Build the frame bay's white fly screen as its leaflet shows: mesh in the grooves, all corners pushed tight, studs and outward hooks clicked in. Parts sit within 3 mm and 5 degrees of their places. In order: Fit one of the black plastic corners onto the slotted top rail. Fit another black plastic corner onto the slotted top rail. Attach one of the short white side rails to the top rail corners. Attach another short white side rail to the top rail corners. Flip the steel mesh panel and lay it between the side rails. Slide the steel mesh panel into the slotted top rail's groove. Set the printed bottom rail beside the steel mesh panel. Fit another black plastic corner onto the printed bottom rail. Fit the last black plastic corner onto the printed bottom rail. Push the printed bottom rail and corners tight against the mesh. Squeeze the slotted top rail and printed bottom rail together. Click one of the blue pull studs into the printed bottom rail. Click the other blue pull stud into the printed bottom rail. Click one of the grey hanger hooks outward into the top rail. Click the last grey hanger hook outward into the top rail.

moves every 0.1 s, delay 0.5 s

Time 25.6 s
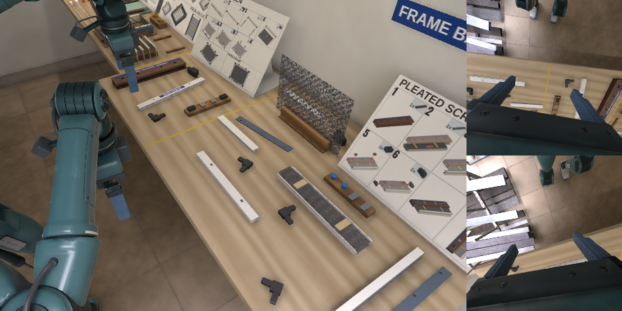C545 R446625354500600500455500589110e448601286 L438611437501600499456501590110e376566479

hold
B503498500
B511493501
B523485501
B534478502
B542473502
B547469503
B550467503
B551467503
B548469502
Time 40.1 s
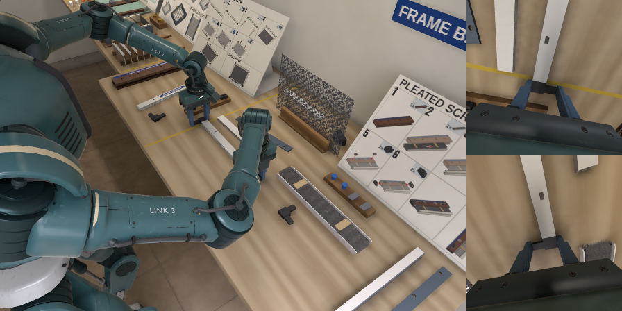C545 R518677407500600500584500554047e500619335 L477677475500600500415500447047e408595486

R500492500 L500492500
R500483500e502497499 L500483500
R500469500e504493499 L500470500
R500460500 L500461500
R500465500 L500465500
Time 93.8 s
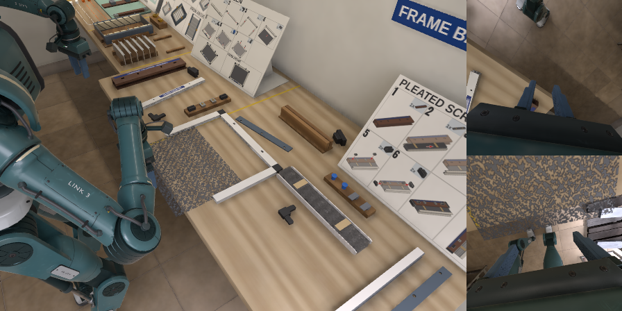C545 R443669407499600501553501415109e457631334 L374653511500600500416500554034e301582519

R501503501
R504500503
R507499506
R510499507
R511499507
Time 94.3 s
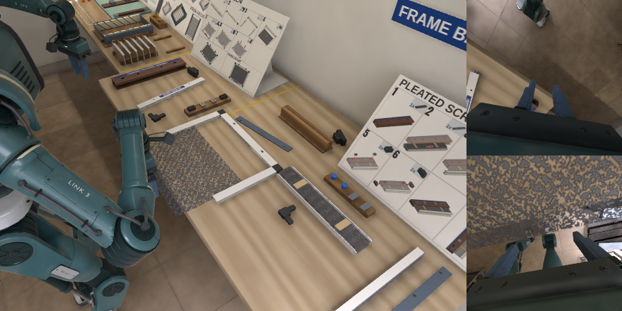C545 R443678407499600500553500415109e457631333 L374653511499600500416500554034e301582519

R511499507
R510499506
R509499506
R510499507
R514500510
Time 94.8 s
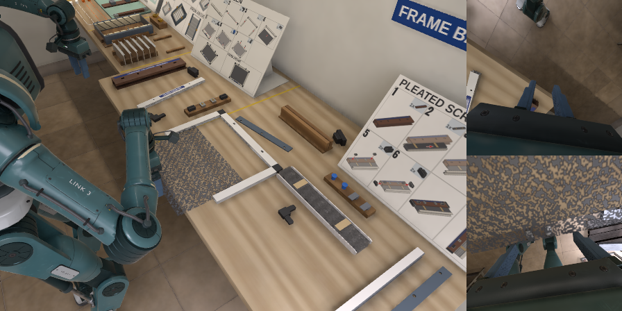C545 R446678409499600500553501415109e457631335 L374653511499600500416500554034e301582519

R518500512
R520500513
R520500513
R518500512
R516500511
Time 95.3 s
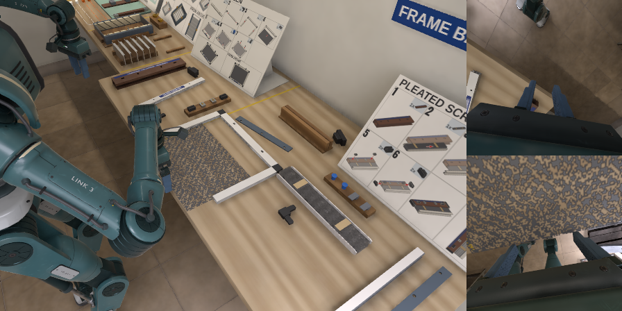C545 R453677413499600500553501415109e459630338 L374653511500600500416500554034e301582519

R512500508
R509500505
R508500505
R507500505
R506500504
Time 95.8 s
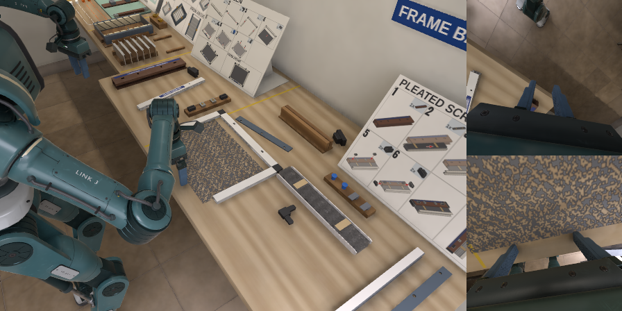C545 R463677420499600500553501415109e462629344 L374653511499600500416500554034e301582519

R504500503
hold
hold
hold
R499500499500499500500
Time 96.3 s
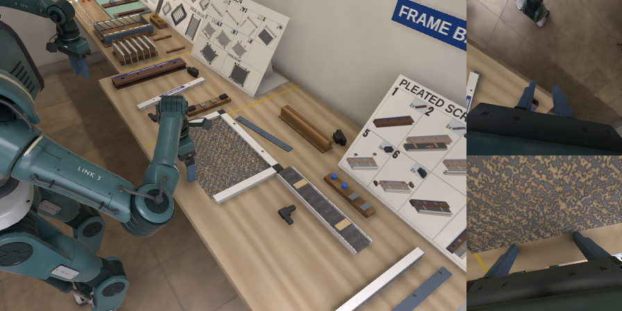C545 R467677422499600500553501416109e463628347 L374653511499600500416500554034e301582519

R498500498
R497500498
R498498498
R499492499
R499483500
R500470500
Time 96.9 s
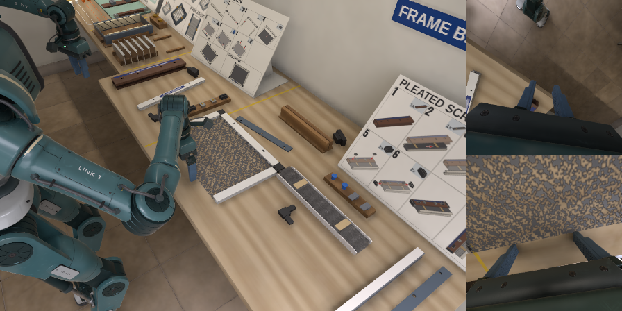C545 R467677422499600500554501416109e463628347 L374653511499600500416500554034e301582519

R500461500e511484504
R500465501e514480503
R500477500e512481502
R500489500e507488500
hold
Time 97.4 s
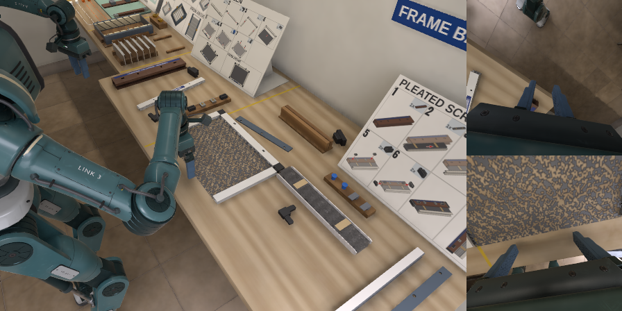C545 R466672422499600500554501416109e463627347 L374653511499600500416500554034e301582519

R500500500
hold
B501499500
B506495500
B514488500
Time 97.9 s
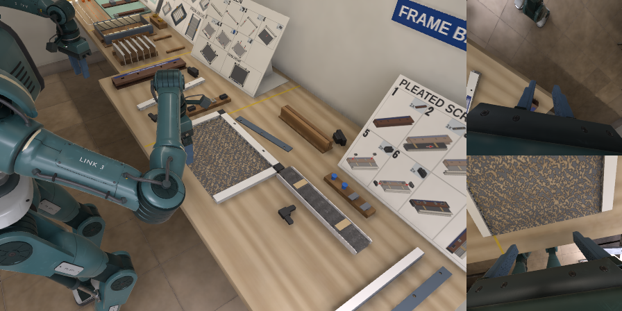C545 R466659422499600500554501416109e469618348 L374653511500600500416500554034e301582519

B524480500
B531473501
B534470501
B534471501
B531474500
B524479500
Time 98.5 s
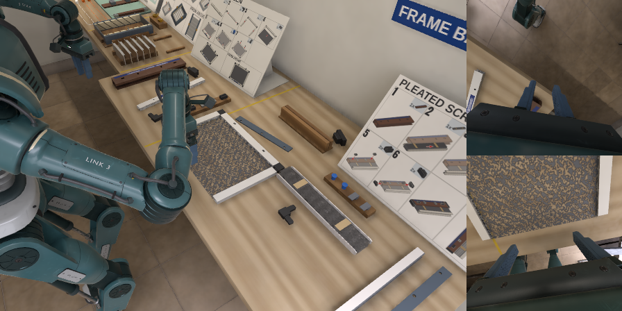C545 R471659421499600500554500416109e472619347 L378653510500600500416500554034e304582518

B515487500
hold
hold
hold
hold
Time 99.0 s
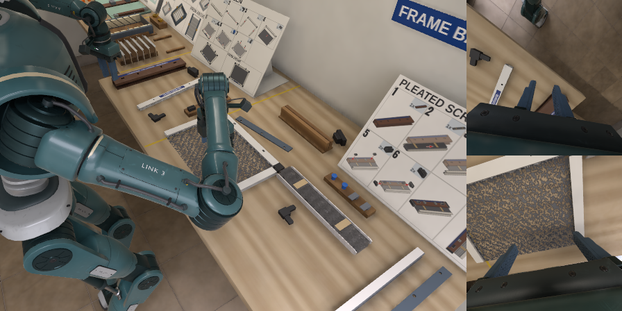C545 R496659417499600500554501416109e498619343 L403653507499600500416499554034e330582514

hold
hold
hold
R506500494500500500460 L506501502500501500507
R515500486500501500460 L515502505500503500500
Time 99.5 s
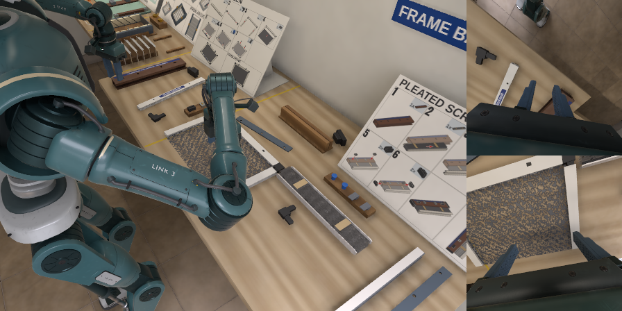C545 R497659417499600500554501416109e500619343 L404653506500600500416500554034e332582514

R527500475500501500460 L529504511500505500500
R538500466500502500466 L541506515500507500500
R545500459500502500500 L550507518500509500500
R548500456500502500500 L553507519500510499500
R548500455500502500500 L554508520500510499500
R547500456500502500500 L554508520501510499500
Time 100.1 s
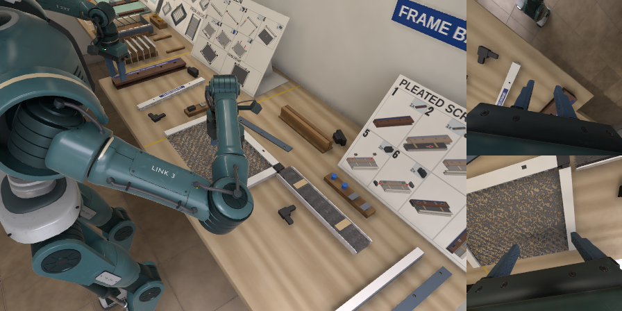C545 R501659413499600500554501416093e500617337 L409654508499600500417500556041e338585517

R543502460500502500500 L548509518501509499500e547510503
R536505465499502500500 L539512515500507500500e538508500
R524514476 L525518510500504500500e527507499
R513522488500501499500 L512523505501502499500e513509498
R505521496 L504519503501501499500
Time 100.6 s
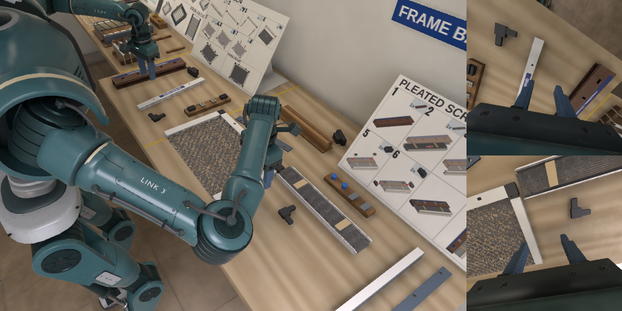C545 R523659393499600500551501414063e498610321 L433657516500600499427501568041e359594523

R501515499 L500513501
R499509500 L500507500
hold
hold
hold
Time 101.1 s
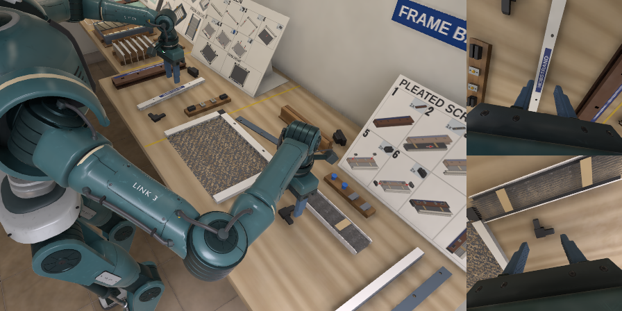C545 R539666377499600500548501412063e496608315 L451666522500600499435500576041e377600522

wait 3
R500503500 L501502499
R499506501 L503505498
R499509501 L505508497
R499511501 L505510497500501499500
R499513500 L502512498
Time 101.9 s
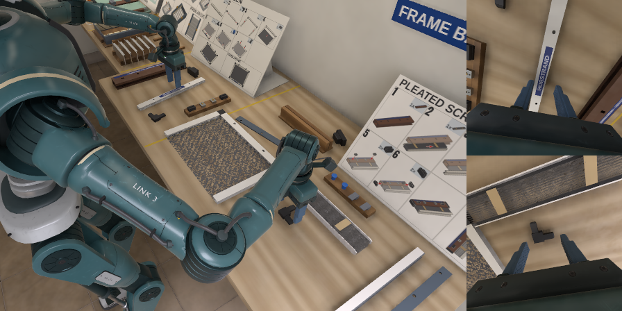C545 R539669377499600500548501412063e496609315 L451669522500600499435500576041e378600522

R500513500 L500513499
R500510500 L500511500
R500507500 L500508500
R500504500 L500504500
hold
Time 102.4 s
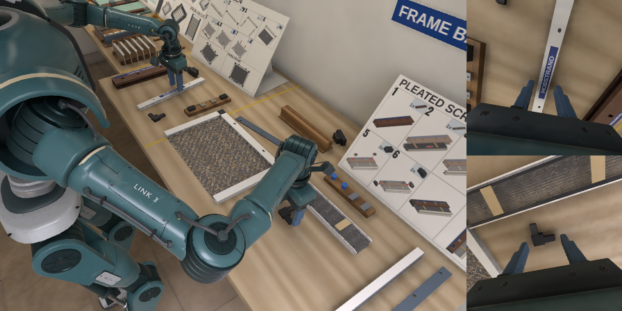C545 R538674377499600500548501412063e495611316 L453673521501600499435501576041e379602521

hold
R500500500500500500460 L501500500500500500460
R500500500500500500460
R500500500500500500460
R500499500500500500460
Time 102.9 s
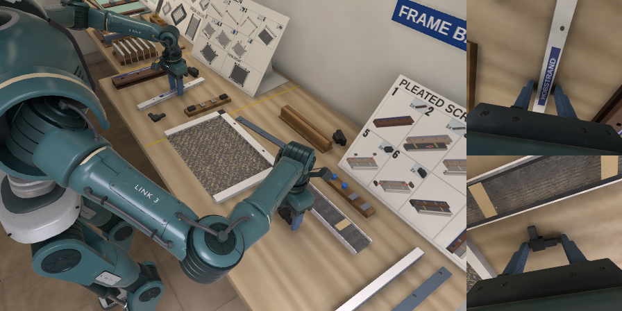C545 R538677377499600500548501412063e495612316 L453677521501600499435501576041e380604521

R500499500500500500490
R500500500500500500490
R500500500500500500490
hold
hold
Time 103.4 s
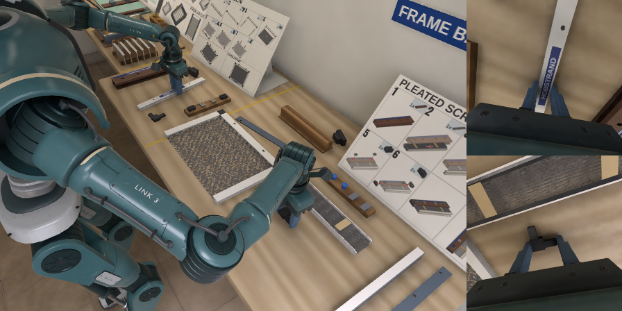C545 R538677377499600500548501412047e495612316 L453677521501600499435501576024e380604521

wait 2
R500496500 L500491500
R500490500 L500481500
R500480500 L500468499500499500500
R500472500 L500461495500498500500
R500468500 L501466483500493500500
R500469500 L502479467500486501500
R500477500 L504491449500479501500
R500486500 L505497436500474500500
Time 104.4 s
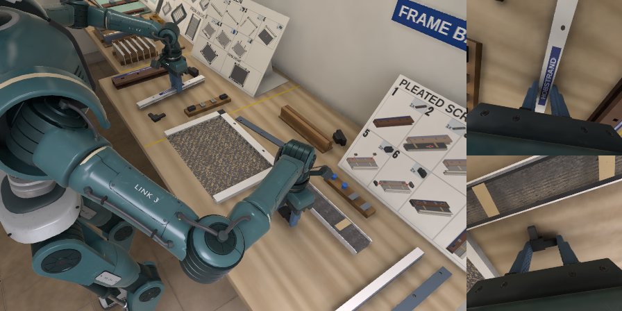C545 R538675377499600501548501412047e495611316 L453673521501600500436501576024e379602521

R500494500 L504500431500472500500
L504500430499471500500
L504500431499471500500
L505500431500471500500e539514485
L505500430500471500500
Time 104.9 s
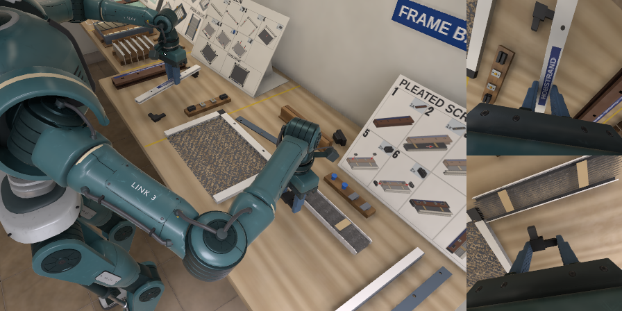C545 R538661377499600500548501412047e496606314 L454659507501600500422501562024e380599522

L505499430499471500500
L504500430499471500500
L504500431500472500500
L504500435500473500500e544507462
L504503442499475500500e537504464
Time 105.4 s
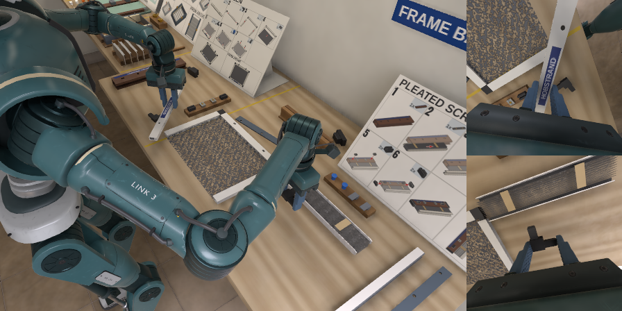C545 R538659377499600500548501413047e496606314 L455659466501600501400500509024e401608514

L503513460499483499500
L501524477499490499500
L500530491
L500531497500499500500
L500525500
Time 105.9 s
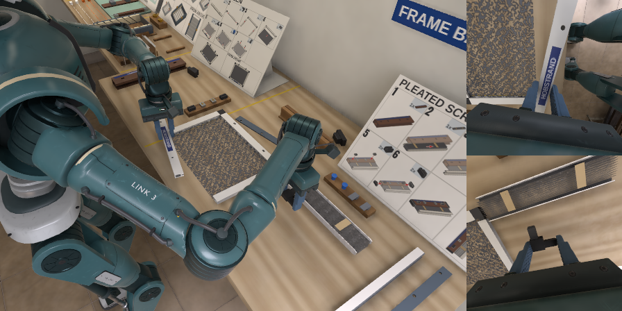C545 R538659377499600500548501413047e496606314 L456660430500600500409500459024e423615493

L499517500
L500510501
L500506501
hold
hold
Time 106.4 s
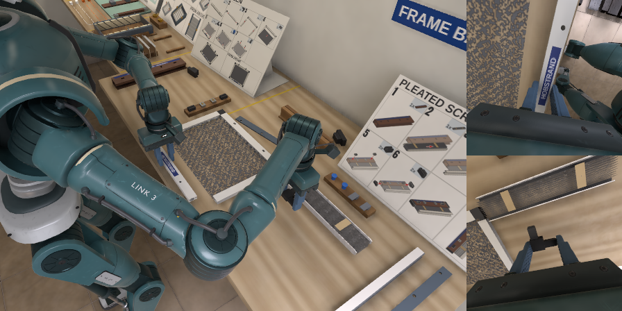C545 R538659377499600500548501413047e496606314 L457673421500600500415500447024e423622488

hold
L500500500500500500514
L500500500500500500510
hold
hold
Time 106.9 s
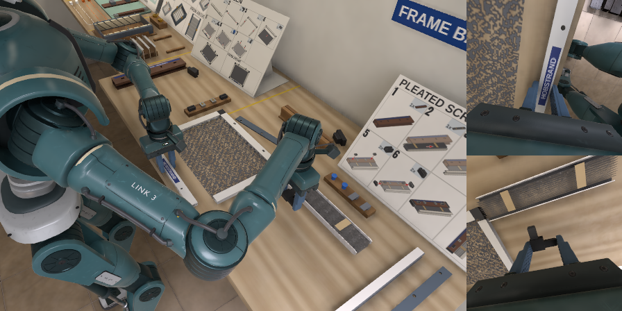C545 R538659377499600500548501413047e496606314 L457677421500600500415500447024e422623488

L500496500
L500490500
L500478500500500500530
L500466500
L499463505500495500500
L495470514500488501500e499483514
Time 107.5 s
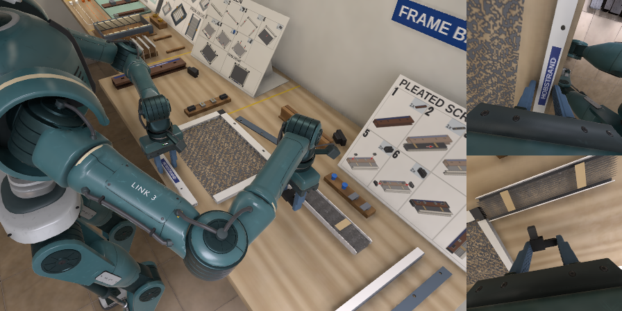C545 R538659377499600500548501413047e496606314 L457677421500600500415500447034e423623488

L490481527500478501500e488484524
L486492540500467500500e473492531
L482499547500460500500
L481500550500457500500
L481500551501457501500
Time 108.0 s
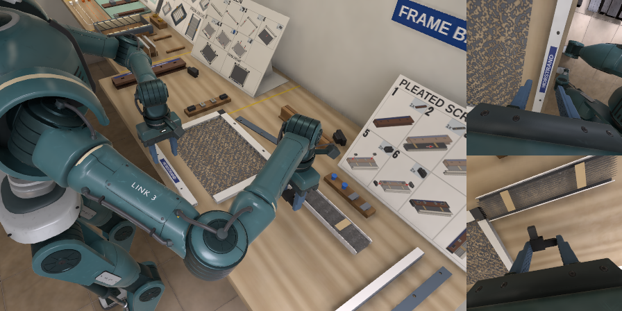C545 R538659377499600500548501413047e496606314 L456663422500600499418500443057e424616491

L481501551501457501500
L481501551500457500500
L481500552500456500500
L482501549500458500500
L484503544501462501500
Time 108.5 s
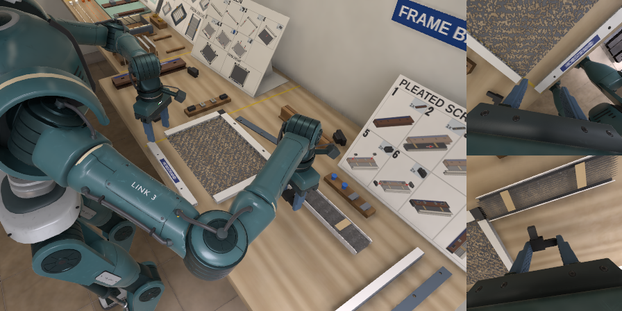C545 R538659377499600500548501413047e496606314 L449659443501600499464499407064e409615506

L487509535501471501500
L492518522501482500500
L496521510500491500500
L498518503500497500500
L499512501
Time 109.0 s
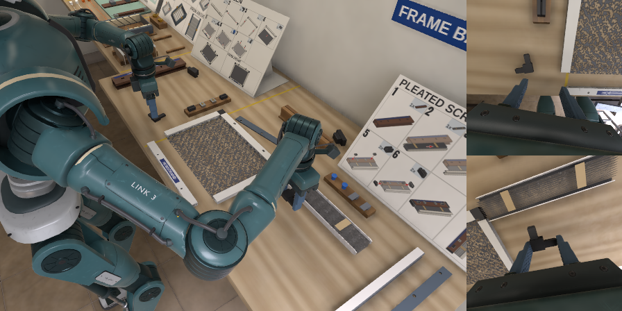C545 R538659377499600500548501413047e496606314 L439659473501600499549499413064e377611519

L500505500
hold
hold
hold
hold
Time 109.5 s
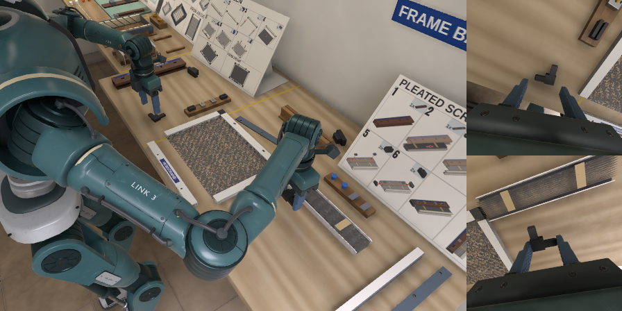C545 R538659377499600500548501412047e496606314 L436668481500600500568500427064e371612519

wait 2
L501503500
L501507500
L501510499
L500511499500501500500
L500513499
L500514500
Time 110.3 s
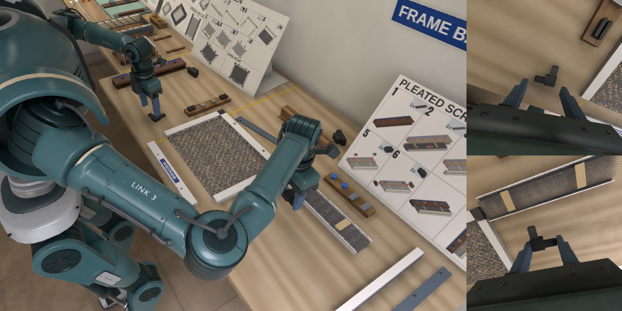C545 R538659377499600500548501413047e496606314 L437669481500600500568500427064e371612518

L500511500
L500507500
hold
L500501500
L500500500500500500460
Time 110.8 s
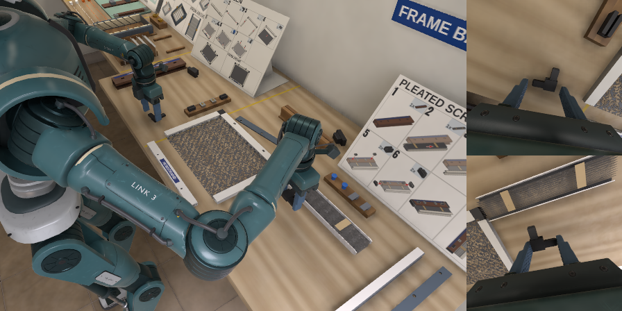C545 R538659377499600500548501413047e496606314 L437675481500600500568500426064e371614517

L500500500500500500460
L500500501500500500460
L500500501500500500460
L500500500500500500490
L500500500500500500490
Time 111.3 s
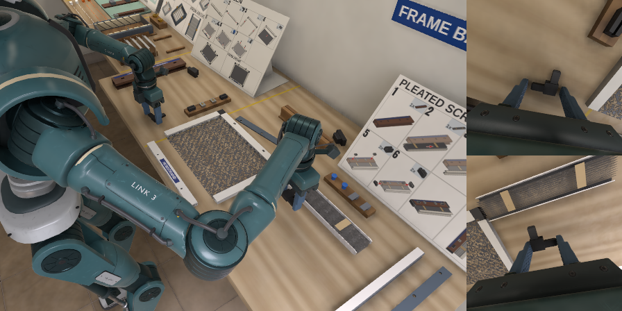C545 R538659377499600500548501413047e496606314 L437677481500600500568500426062e371615517

L500500500500500500490
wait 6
R495500500500495500500 L500492500
R487500500500488500500 L500484500
R476500499500478500500 L500475498500504500500
R466500499500469500500 L500472495500511500500
R459500499500462501500 L500480490500522500500
